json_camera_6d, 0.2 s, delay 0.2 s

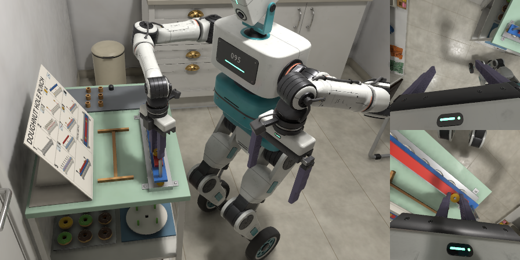R -127 73 1288, -6 77 64, 66 51 -56, 27. L 188 120 927, -6 77 64, -61 -53 59, 128. Base. Camera 972, 6 -77 -64
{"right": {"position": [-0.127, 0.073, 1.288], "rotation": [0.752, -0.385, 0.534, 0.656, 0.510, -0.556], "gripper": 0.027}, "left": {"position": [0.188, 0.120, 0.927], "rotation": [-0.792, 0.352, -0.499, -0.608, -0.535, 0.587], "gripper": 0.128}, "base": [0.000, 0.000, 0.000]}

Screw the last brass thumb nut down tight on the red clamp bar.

{"right": {"position": [-0.126, 0.073, 1.287], "rotation": [0.990, 0.129, -0.063, -0.131, 0.626, -0.769], "gripper": 0.018}, "left": {"position": [0.188, 0.120, 0.927], "rotation": [-0.792, 0.353, -0.498, -0.608, -0.535, 0.587], "gripper": 0.128}, "base": [0.000, 0.000, 0.000]}
